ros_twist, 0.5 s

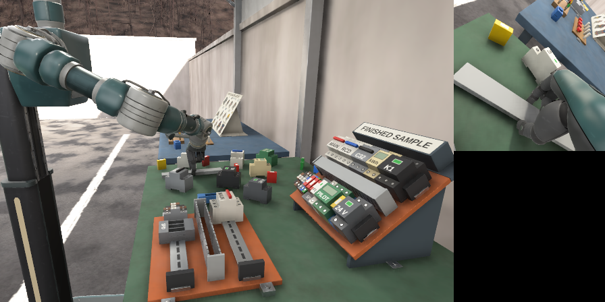R 451 124 20, 0 0 -100, -20 98 0, 16, tips 15 25 124, 15 68 125, 6 44 63, -10 41 57, -21 40 52. Base. Camera 516 -928 390, 7 96 -27, 100 -7 0

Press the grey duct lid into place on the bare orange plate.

twist: {linear: {x: 0.011, y: -0.072, z: 0.147}, angular: {x: -0.01, y: 0.00, z: -0.25}}
gripper: {position: 0.001}
thumb: {thumb_x: 0.000, thumb_y: 0.000, thumb_z: 0.000}
index: {index_x: 0.000, index_y: 0.000, index_z: 0.000}
middle: {middle_x: 0.000, middle_y: 0.000, middle_z: 0.000}
ring: {ring_x: 0.001, ring_y: 0.005, ring_z: -0.003}
little: {little_x: -0.001, little_y: 0.003, little_z: -0.001}
cmd_vel: {linear: {x: 0.000, y: 0.000}, angular: {z: 0.000}}
